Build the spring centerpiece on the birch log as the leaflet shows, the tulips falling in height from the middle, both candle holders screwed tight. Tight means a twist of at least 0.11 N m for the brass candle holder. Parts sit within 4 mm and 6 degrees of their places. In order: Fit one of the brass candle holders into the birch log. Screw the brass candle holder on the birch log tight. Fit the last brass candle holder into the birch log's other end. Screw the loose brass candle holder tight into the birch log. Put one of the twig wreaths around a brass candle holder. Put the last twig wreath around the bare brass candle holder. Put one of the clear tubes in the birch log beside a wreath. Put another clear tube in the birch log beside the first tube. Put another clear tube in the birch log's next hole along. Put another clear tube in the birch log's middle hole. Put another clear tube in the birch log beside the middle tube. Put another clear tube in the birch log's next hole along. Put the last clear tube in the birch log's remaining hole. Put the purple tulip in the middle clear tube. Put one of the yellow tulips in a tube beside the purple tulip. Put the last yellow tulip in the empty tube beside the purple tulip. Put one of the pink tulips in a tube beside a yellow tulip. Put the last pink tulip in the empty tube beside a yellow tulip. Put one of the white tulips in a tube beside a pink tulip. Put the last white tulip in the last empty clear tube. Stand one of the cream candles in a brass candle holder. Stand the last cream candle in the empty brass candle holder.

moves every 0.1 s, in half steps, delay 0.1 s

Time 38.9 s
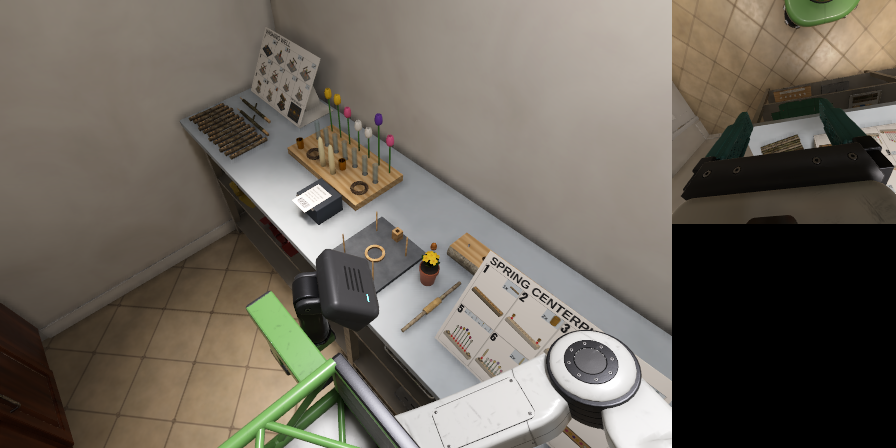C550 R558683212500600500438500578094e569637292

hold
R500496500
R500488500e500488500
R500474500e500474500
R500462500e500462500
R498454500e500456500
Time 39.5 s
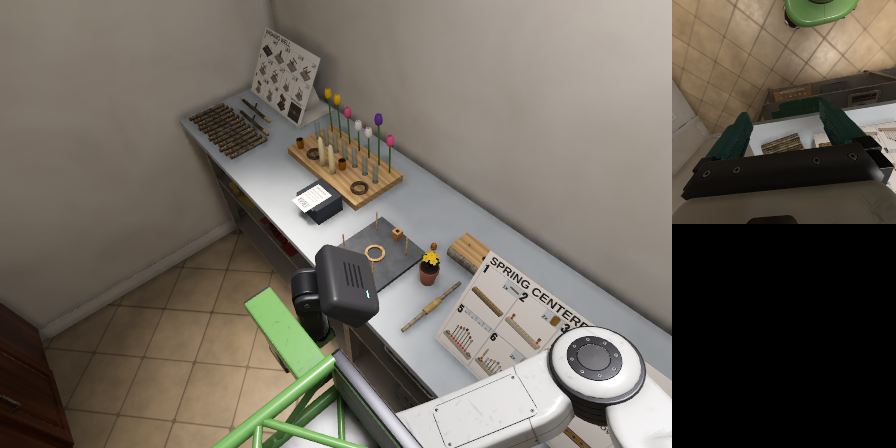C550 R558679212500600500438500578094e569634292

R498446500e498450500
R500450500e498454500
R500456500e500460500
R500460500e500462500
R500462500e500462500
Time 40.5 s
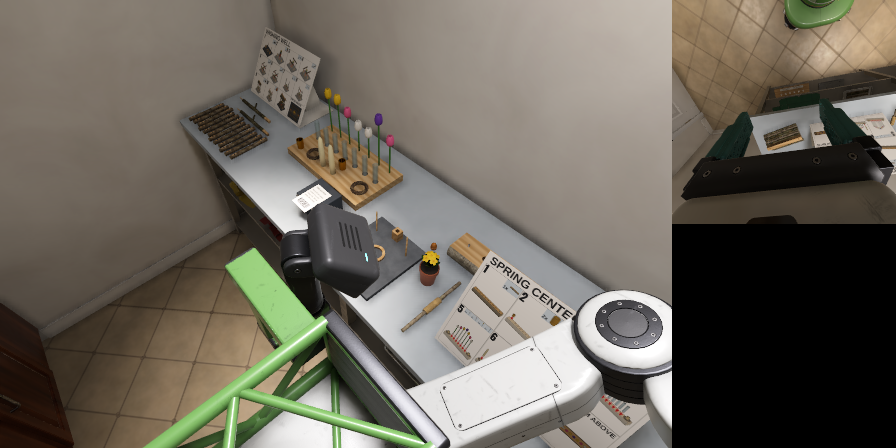C550 R558656212500600500438500578094e569612292

R500460500e500462498
R500460500e500460498
R498460498e500458500
R498462500e500460500
R500464500e502462500
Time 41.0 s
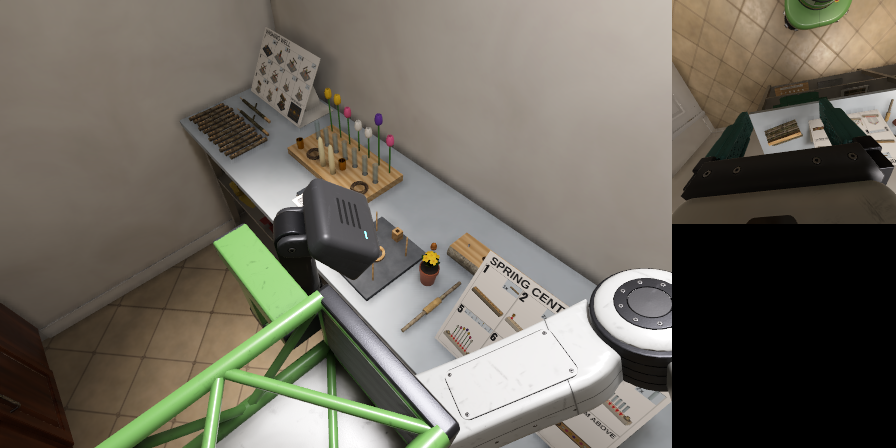C550 R558646211500600500438500578094e569601292

R500472500e502466500
R500484500e502478500
hold
hold
hold
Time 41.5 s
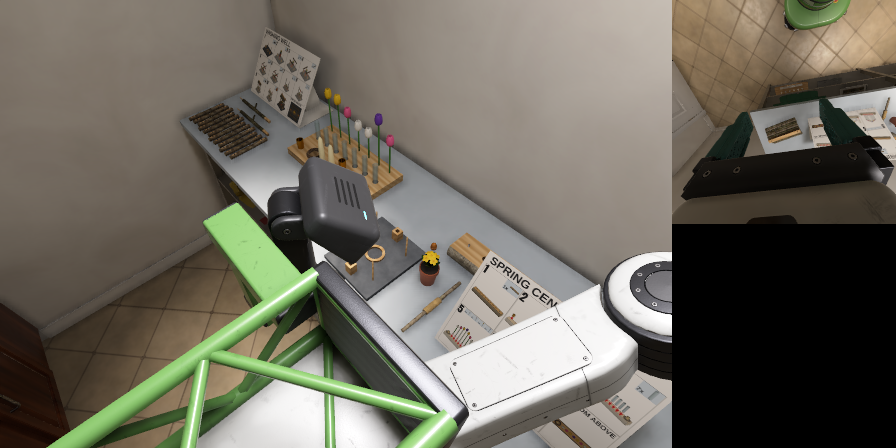C550 R558641212500600500438500578094e570594292

hold
hold
hold
B501503500
B503508500
R498498502 B506514500
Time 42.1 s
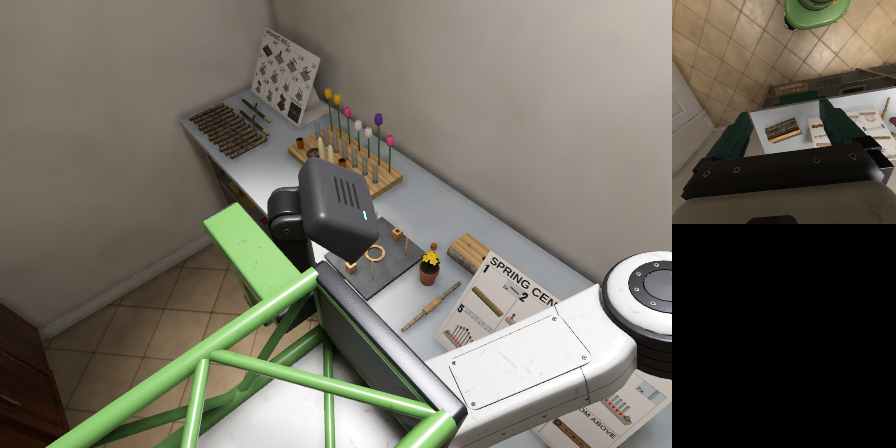C550 R558641212500600500438500578094e569594293

B509521500
B511526500
B513532500
B516538500
B518542500
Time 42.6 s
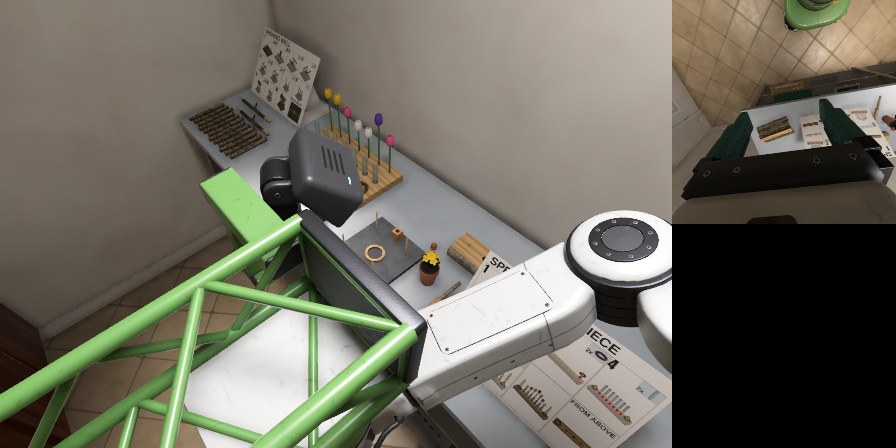C550 R553641227500600500438500578094e565594306

B520547500
B522551499
B523555499
B524559500
B525561500
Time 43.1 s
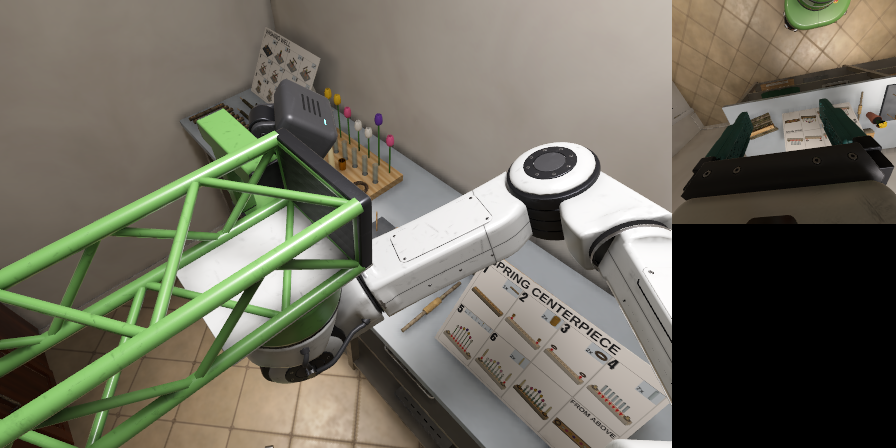C550 R546641254500600500438500578094e558594335

B526562500
B527564500
B527565500
B527564500
B527564500
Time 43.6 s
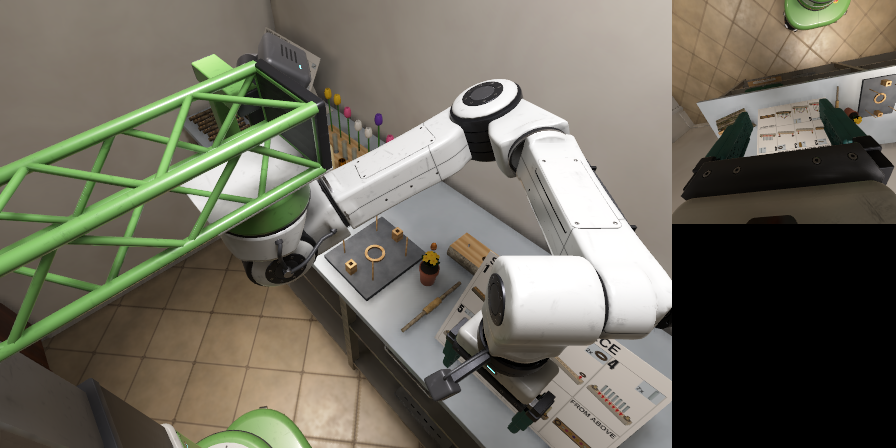C550 R535641295500600500438500578094e547594372

B526563500
B526561500
B525559500
B523555500
B522552500
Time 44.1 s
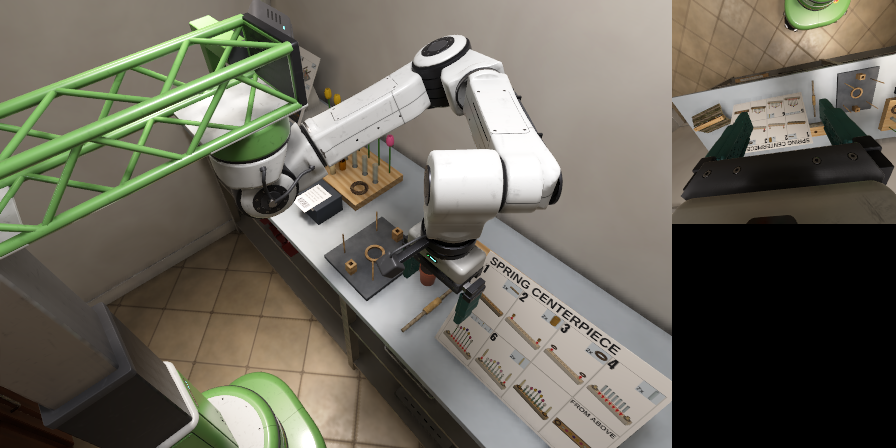C550 R525641331500600500438500578094e537594408

B520548500
B518544500
B516539500
B514533499
B512528500
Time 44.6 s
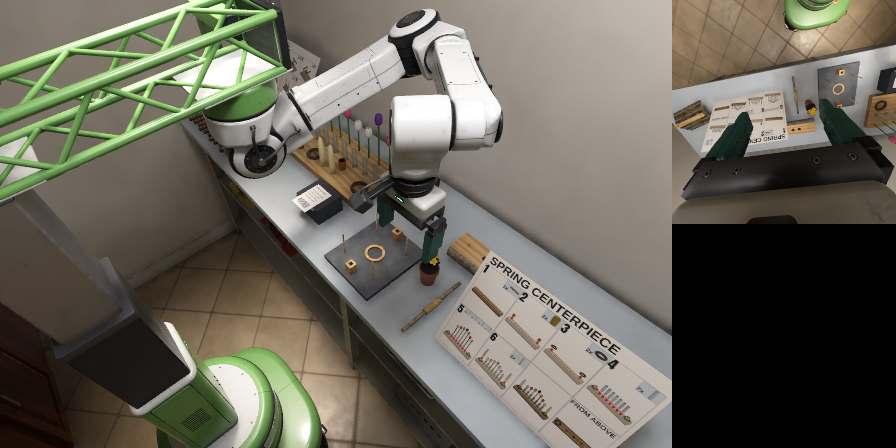C550 R517641356500600500438500578094e530594435

B509522500
B507515500
B504509500
hold
hold
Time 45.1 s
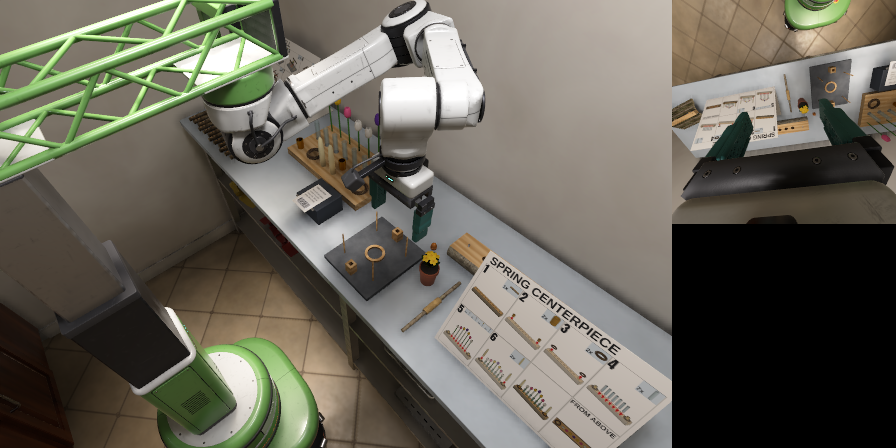C550 R515641366500600500438500579094e527594446

hold
hold
hold
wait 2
E501503
E510521
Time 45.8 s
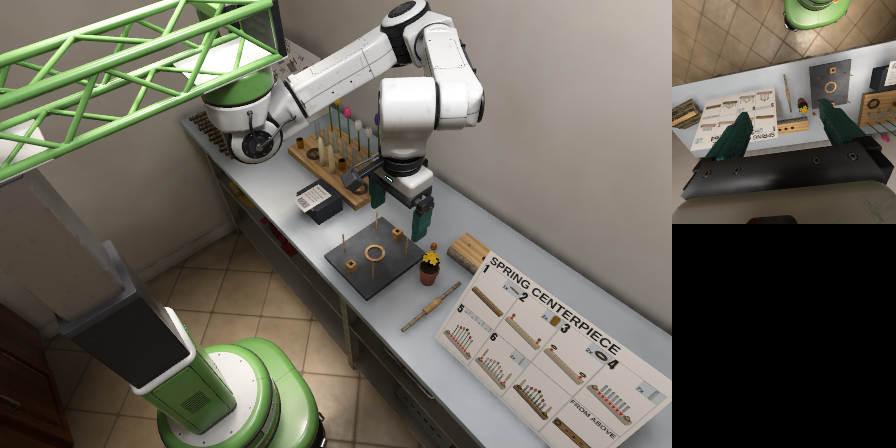C550 R515641366500600500438500579094e527594446

E522548
E534573
E537580
E530566
hold
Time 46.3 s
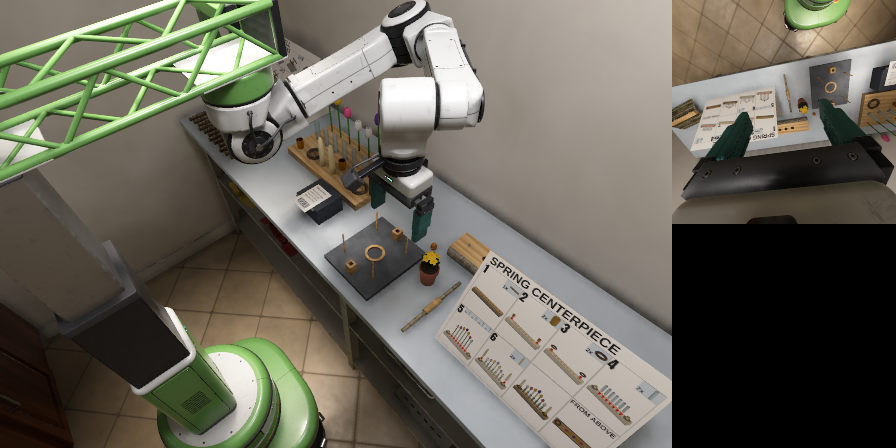C550 R515641365500600500438500579094e527594446

hold
hold
hold
hold
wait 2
R500504513500500500460
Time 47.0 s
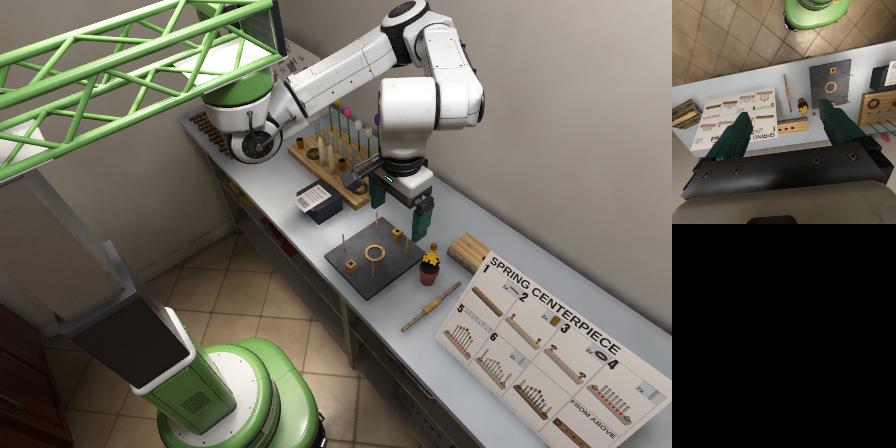C550 R515641365500600500438500579094e527594446

R501510530500500500460
R501520555500500500460
R502530578
R500540603500500500460
R499546618500500500461
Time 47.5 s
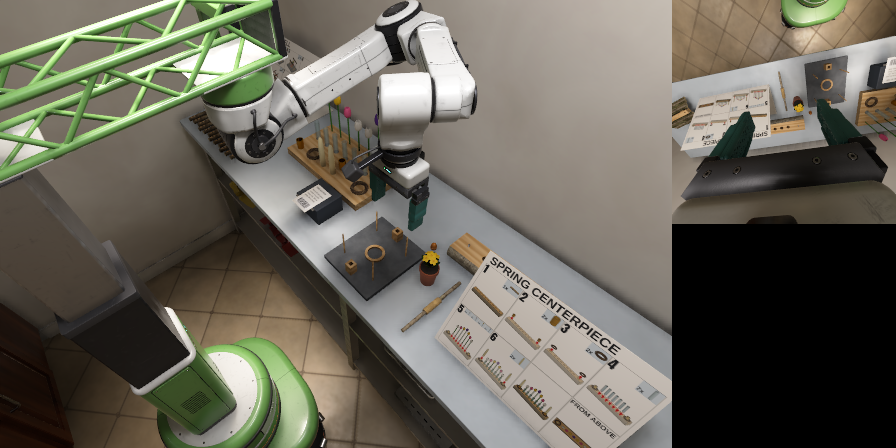C550 R515645376500600500438500579084e524599458

R493548624
R491548623
R487548624e391540614
R483548623e370518607
R479548622e361528595
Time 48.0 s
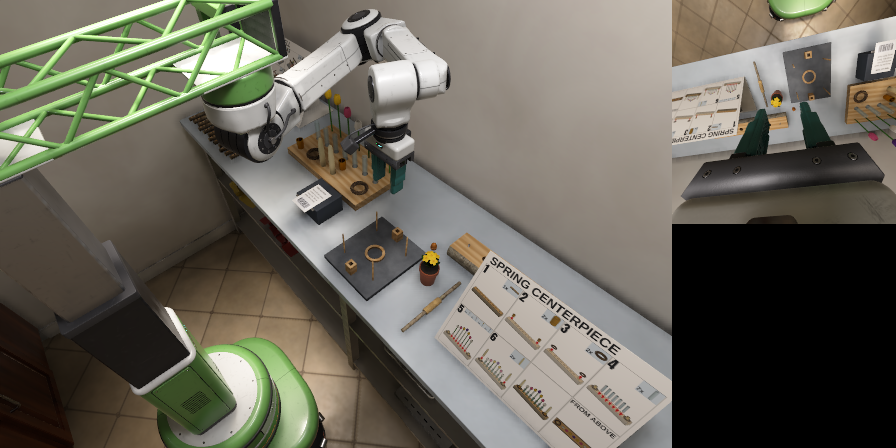C550 R514657405500600499438501579045e502613490

R477550621e359550578
R473550622
R469550620e350590545
R465550619e345592529
R464550617e344562512
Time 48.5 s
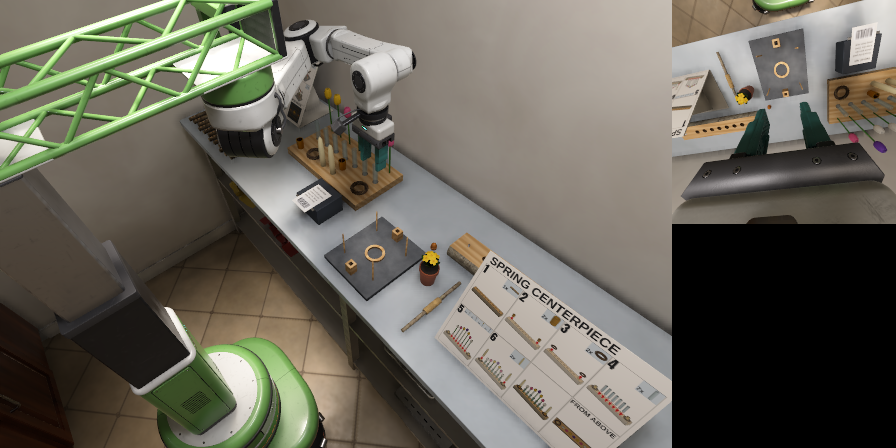C550 R507672441500600499438501579045e463628510

R459548617e344528499
R456550616e351522487
R454550615e362506478
R452550615e377504470
R448548613e392510464
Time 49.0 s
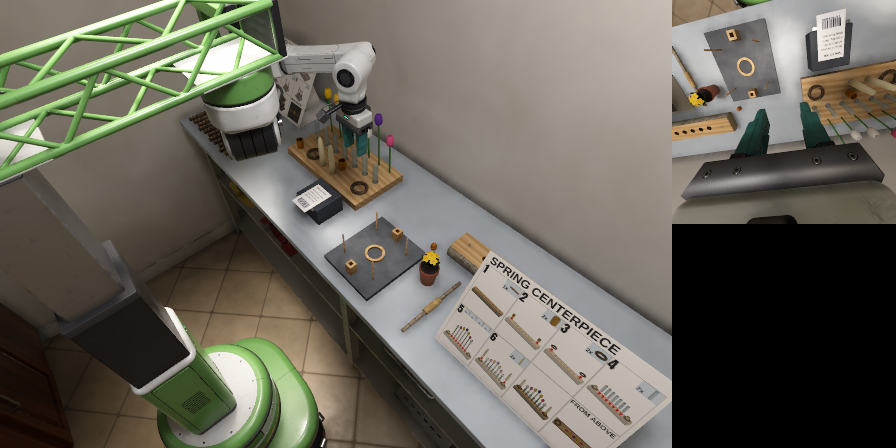C550 R496685472500600499438501579045e422639509

R445550610e408516461
R443550610e424514462
R441548609e434514464
R439548608e445512467
R440550606e459514472
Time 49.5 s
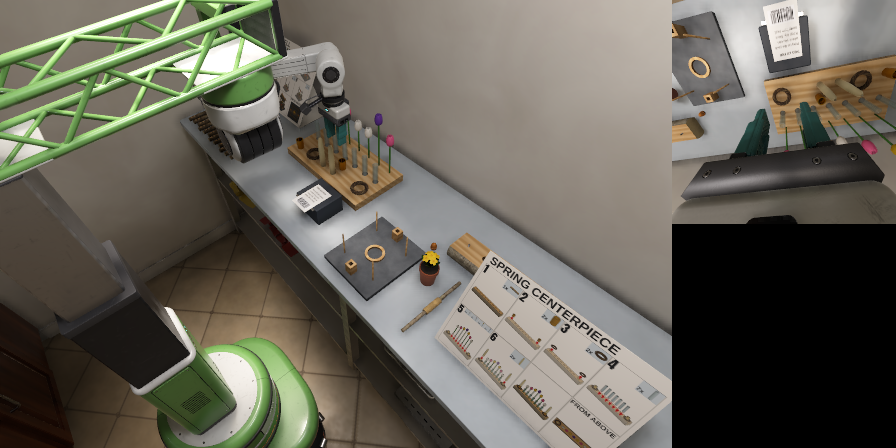C550 R481699502500600499438501579045e398642499

R440550606e470522475
R440548606e480530479
R440550606e490526486
R440552606e501516496
R440554606e511514504
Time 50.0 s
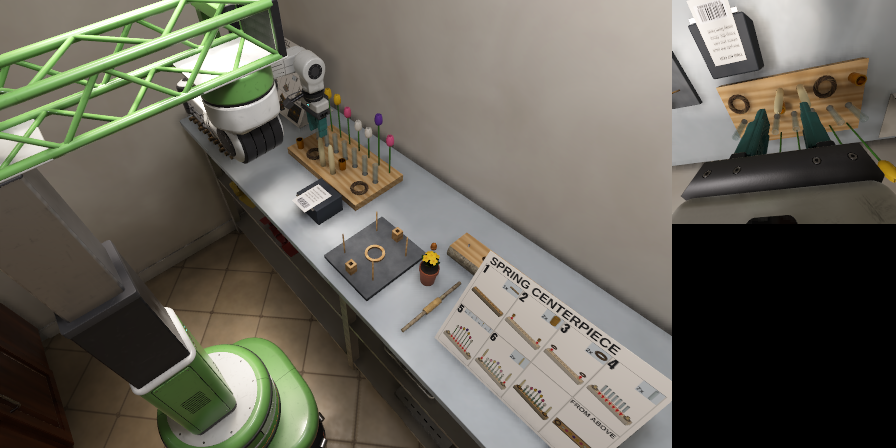C550 R464712531500600499438501579045e391648493

R442558605e522518509
R446564600e532522513
R449568597e541526516
R455574584e551530519
R465576568e555532518
